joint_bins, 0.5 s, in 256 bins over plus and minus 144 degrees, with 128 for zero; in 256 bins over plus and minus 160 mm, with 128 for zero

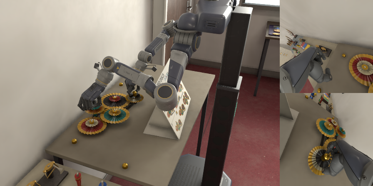R joints 23 62 -112 84 60 -31 4, 416 56 862, 0 0 -100, 34 94 0, 18, tips 13 24 107, 18 68 108, 7 45 63, -10 43 56, -22 42 51. L joints 85 59 -84 100 26 -86 67, 443 481 1003, -1 0 -100, -54 -84 0, 19, tips 16 -23 107, 17 -71 108, 6 -43 74, -10 -40 66, -21 -39 59. Torso joints 686. Base. Camera -201 1402 1735, 34 -79 -50, -92 -40 0

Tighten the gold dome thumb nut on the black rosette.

124 127 134 117 161 118 77 51 131 128 126 128 128 127 128 127 136 128 127 134 128 126 134 128 128 128 128 128 128 128 51 128 128 128 128 128 128 128 128 128 128 128 128 128 128 128 128 128 128 128
